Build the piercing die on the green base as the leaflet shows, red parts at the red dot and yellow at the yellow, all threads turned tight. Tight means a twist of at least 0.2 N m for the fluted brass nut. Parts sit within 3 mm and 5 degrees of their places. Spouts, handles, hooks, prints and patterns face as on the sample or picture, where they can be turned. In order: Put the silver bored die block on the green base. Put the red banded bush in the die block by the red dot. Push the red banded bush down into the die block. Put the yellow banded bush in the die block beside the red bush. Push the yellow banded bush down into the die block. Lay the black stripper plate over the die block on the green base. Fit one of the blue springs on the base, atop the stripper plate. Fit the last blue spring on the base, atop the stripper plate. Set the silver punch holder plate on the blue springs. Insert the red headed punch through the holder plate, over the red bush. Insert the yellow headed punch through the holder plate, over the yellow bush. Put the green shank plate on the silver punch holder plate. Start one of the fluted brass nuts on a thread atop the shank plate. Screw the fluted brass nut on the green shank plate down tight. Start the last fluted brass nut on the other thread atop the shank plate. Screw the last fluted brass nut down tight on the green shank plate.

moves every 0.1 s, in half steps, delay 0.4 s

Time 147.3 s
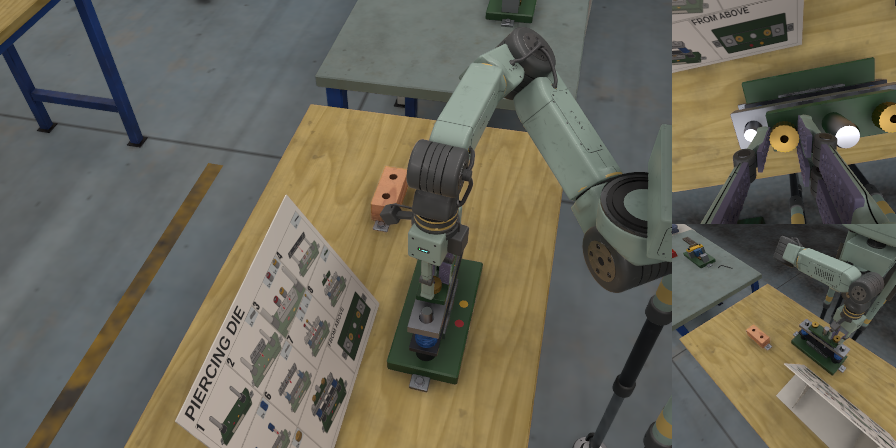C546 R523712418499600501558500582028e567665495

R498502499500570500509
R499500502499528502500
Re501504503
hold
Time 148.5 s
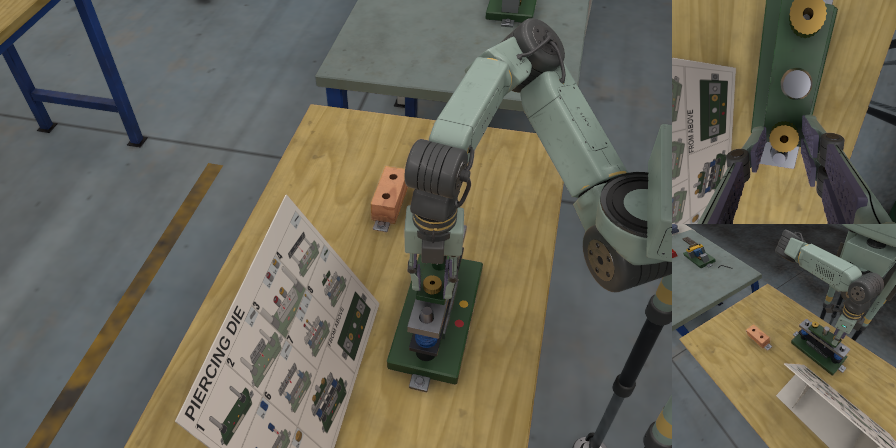C546 R522712418500600501599500484037e570661494

R498500499500382500500
R500500500500384500500e473538501
R500500500500386500500e496506500
R502500501502384501500e504494500
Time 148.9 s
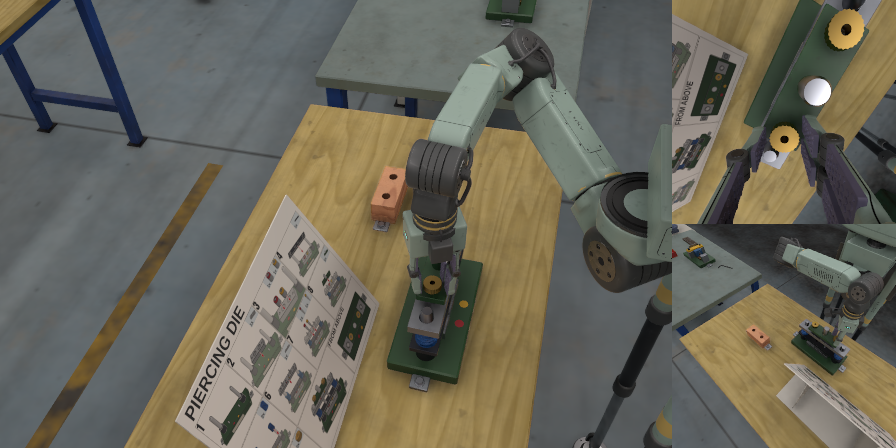C546 R523712418500600500597500525037e566666495

R500500500500386500500e498502499
R500500500500386500500e497506501
R500500500500386500500e502500501
R500500500500384500500e504498502
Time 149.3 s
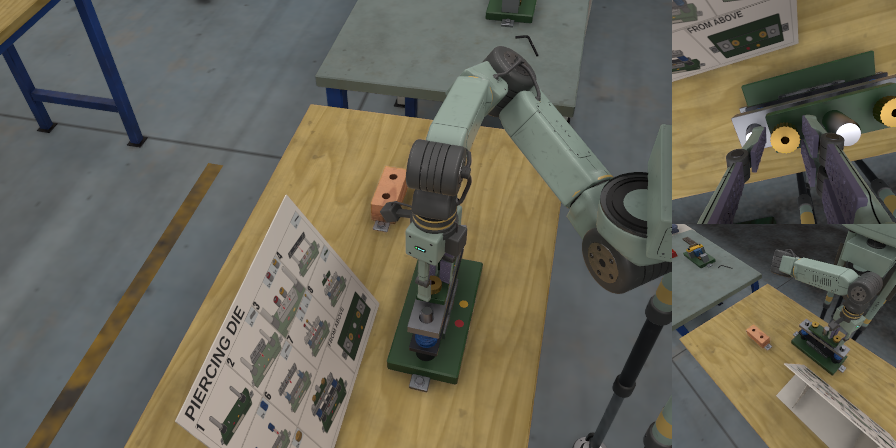C546 R522712418499600500547500589037e560675496

R500500500500382500500e499504502
R500500500500382500500e496506500
R500500500500384500500e502498501
R500500500500386500500e507488499
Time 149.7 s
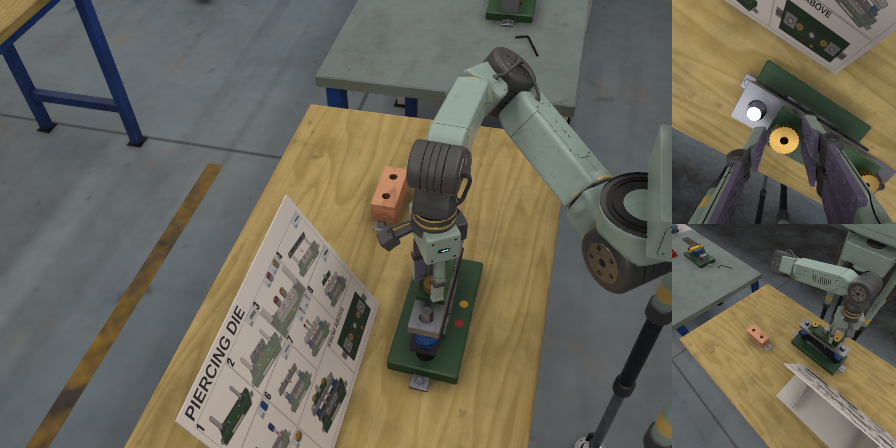C546 R522712418499600500467500595037e560675496

R500500500500386500500e507488499
R500500500500382500500e500500500
R500500500500384500500e496506500
R500498500500384500500e498500499
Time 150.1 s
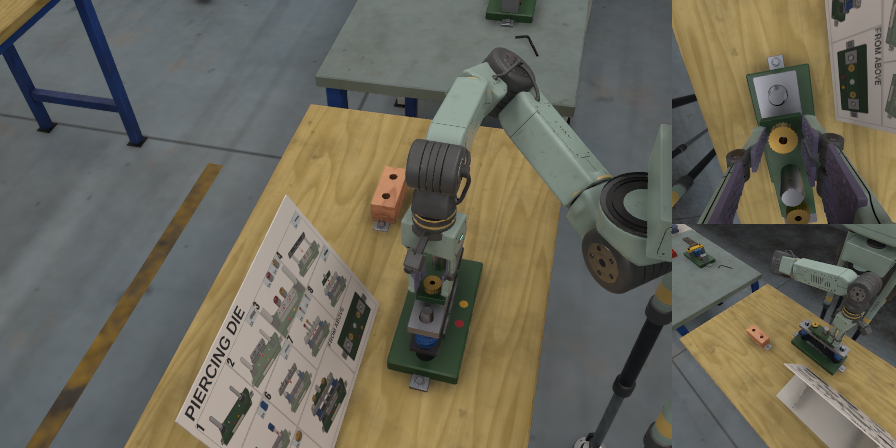C546 R522712418500600499408500540037e560676496

R500498500500384500500e501494498
R500500500500382500500e496500498
R500500500500382500500e494506499
R500500500500382500500e498500499
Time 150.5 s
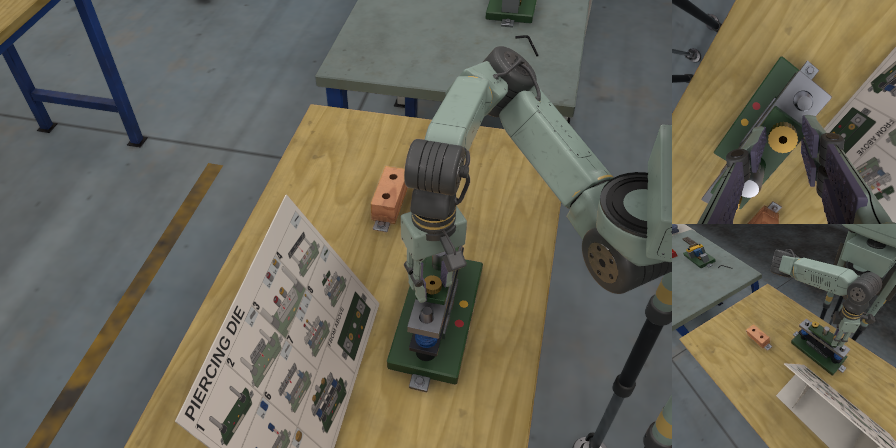C546 R522712418500600499409500460037e561675496

R500500500500386500500e501496498
R500500500500384500500e499498497
R500500500500388500463e498500499
R500500500500420500500
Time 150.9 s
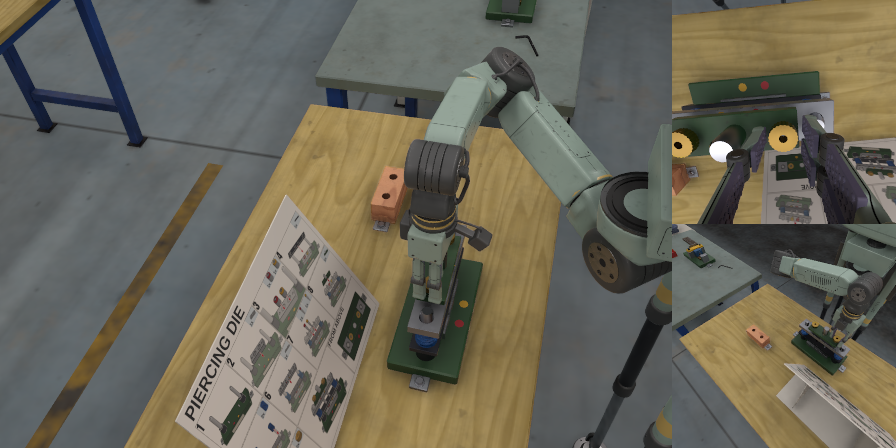C546 R522712418501600500468500405037e560675496

R500500500500452500500
R500500500500478500500
hold
hold
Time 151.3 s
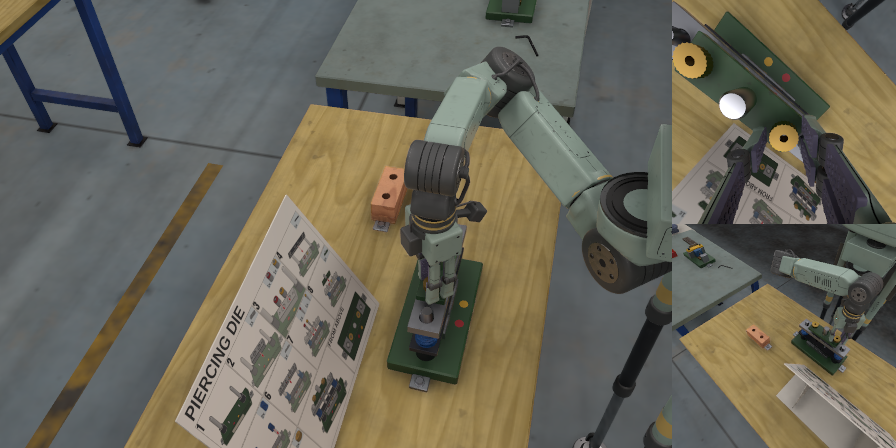C546 R522711418501600500545500411034e560675496

R500500500500544500500e522468499
R500500500500588500500
R500500500500610500500
R500500500500610500500e534452493
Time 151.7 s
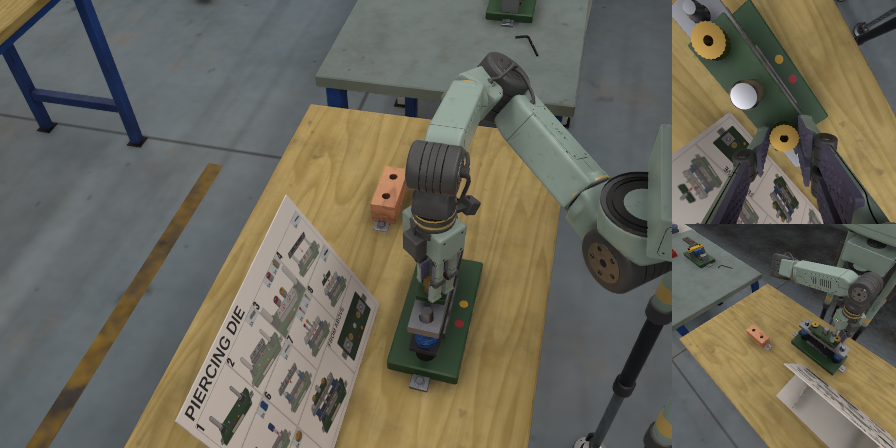C546 R522711418500600501557500418028e558677496

R500500500500608500500e519474495
R501500498500608500500e507492499
R501500498500608500500e500502500
R499500497500610500500e497504501
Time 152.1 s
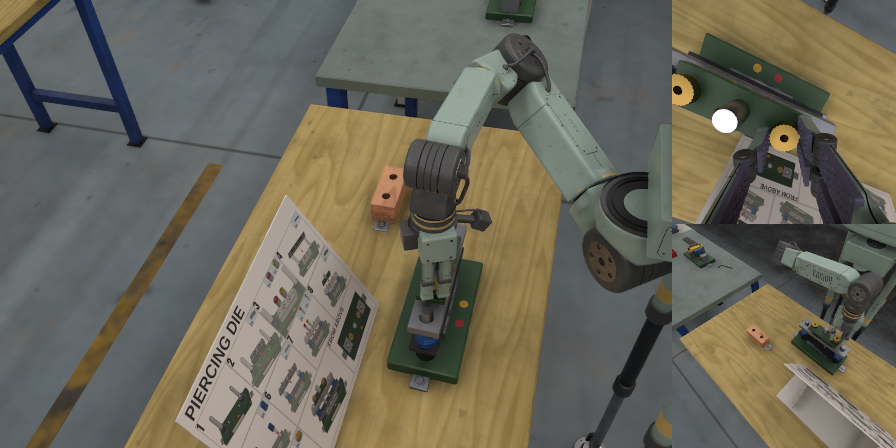C546 R522712418501600500501500400028e564669496

R499500497500608500500e500500500
R499500497500608500500e502498501
R499502497500610500500e499502502
R499502497500610500500e497504501
